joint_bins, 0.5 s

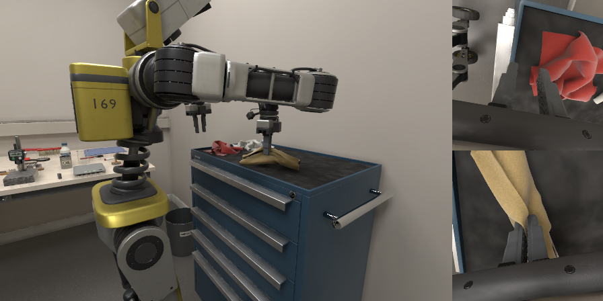R joints 85 23 -85 93 -95 92 -46, 452 -60 449, 0 0 -100, 91 42 0, 4. L joints 97 74 -88 128 -88 93 -36, 352 283 506, 9 1 -100, 100 0 9, 25. Torso joints 484. Base. Camera -117 -626 614, 55 81 -20, 83 -56 0

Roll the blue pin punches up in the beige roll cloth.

129 148 129 132 131 128 64 9 128 128 128 128 128 128 128 59 128 128 128 128
